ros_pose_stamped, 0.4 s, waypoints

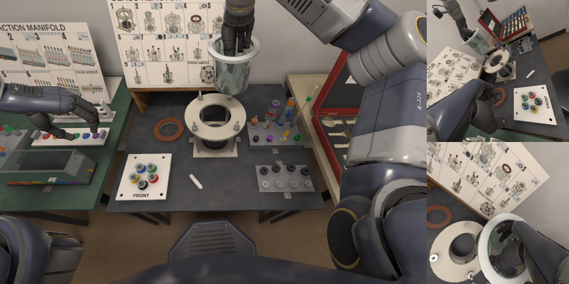R 529 -88 295, -33 -2 -94, 94 -11 -33, 49, tips 15 27 127, 23 99 125, 6 81 128, -10 40 66, -21 39 60. L 365 294 244, 0 -1 -100, -43 90 -1, 35, tips 15 -22 124, 21 -72 125, 4 -72 125, -12 -73 122, -28 -75 109. Base. Camera 103 -5 570, 53 -5 -84, -8 -100 0
right_pose: {position: {x: 0.5291, y: -0.0878, z: 0.2947}, orientation: {x: -0.733, y: -0.659, z: 0.131, w: 0.106}}
right_gripper: {position: 0.0487}
right_thumb: {thumb_x: 0.0152, thumb_y: 0.0266, thumb_z: 0.1267}
right_index: {index_x: 0.0235, index_y: 0.0994, index_z: 0.1250}
right_middle: {middle_x: 0.0059, middle_y: 0.0813, middle_z: 0.1277}
right_ring: {ring_x: -0.0100, ring_y: 0.0403, ring_z: 0.0662}
right_little: {little_x: -0.0211, little_y: 0.0394, little_z: 0.0598}
left_pose: {position: {x: 0.3652, y: 0.2944, z: 0.2444}, orientation: {x: 0.223, y: -0.975, z: 0.003, w: 0.001}}
left_gripper: {position: 0.0350}
left_thumb: {thumb_x: 0.0149, thumb_y: -0.0219, thumb_z: 0.1243}
left_index: {index_x: 0.0210, index_y: -0.0717, index_z: 0.1250}
left_middle: {middle_x: 0.0041, middle_y: -0.0722, middle_z: 0.1250}
left_ring: {ring_x: -0.0124, ring_y: -0.0731, ring_z: 0.1217}
left_little: {little_x: -0.0275, little_y: -0.0751, little_z: 0.1090}
base: {forward: 0.0000, left: 0.0000, turn_left: 0.000}

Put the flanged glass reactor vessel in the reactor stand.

right_pose: {position: {x: 0.4824, y: -0.0419, z: 0.2674}, orientation: {x: -0.725, y: -0.666, z: 0.138, w: 0.107}}
right_gripper: {position: 0.0960}
right_thumb: {thumb_x: 0.0219, thumb_y: -0.0384, thumb_z: 0.1099}
right_index: {index_x: 0.0236, index_y: 0.1000, index_z: 0.1252}
right_middle: {middle_x: 0.0028, middle_y: 0.1219, middle_z: 0.1161}
right_ring: {ring_x: -0.0101, ring_y: 0.0404, ring_z: 0.0661}
right_little: {little_x: -0.0209, little_y: 0.0390, little_z: 0.0596}
left_pose: {position: {x: 0.3654, y: 0.2946, z: 0.2445}, orientation: {x: 0.223, y: -0.975, z: 0.003, w: 0.001}}
left_gripper: {position: 0.0353}
left_thumb: {thumb_x: 0.0150, thumb_y: -0.0216, thumb_z: 0.1243}
left_index: {index_x: 0.0209, index_y: -0.0719, index_z: 0.1250}
left_middle: {middle_x: 0.0041, middle_y: -0.0716, middle_z: 0.1243}
left_ring: {ring_x: -0.0124, ring_y: -0.0730, ring_z: 0.1217}
left_little: {little_x: -0.0275, little_y: -0.0749, little_z: 0.1090}
